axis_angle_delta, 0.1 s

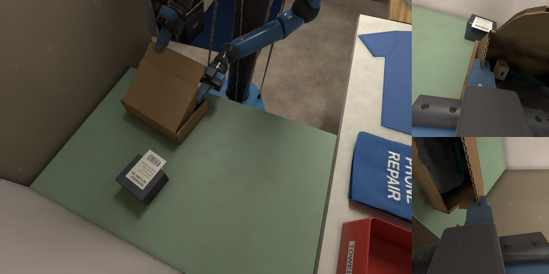R 416 -168 210, 82 -12 -56, 55 -8 83, 2. L 495 18 114, 98 -10 -18, -9 -99 9, 2. Base. Camera 897 267 702, -41 -23 -88, -44 90 -2

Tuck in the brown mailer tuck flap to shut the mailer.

right position: 0.0 0.0 0.1; rotation: 0.12 -0.99 -0.09 0.2; gripper: 0.0
left position: 0.0 0.0 0.1; rotation: -0.93 -0.37 0.00 0.5; gripper: 1.8
base: 0.0 0.0 0.0
